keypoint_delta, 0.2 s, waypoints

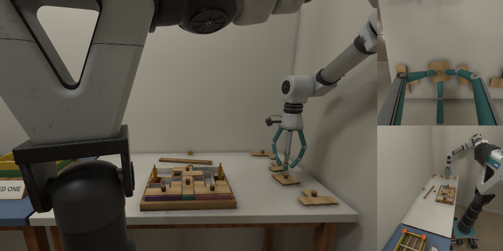R 364 317 646, 0 100 1, 49 0 87, 31, tips 0 -22 200, 19 11 200, -19 11 200. Base. Camera 382, 0 24 97, 100 1 0

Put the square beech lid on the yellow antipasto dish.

R505513499503501505498501497i500500500m500500500 B500500500
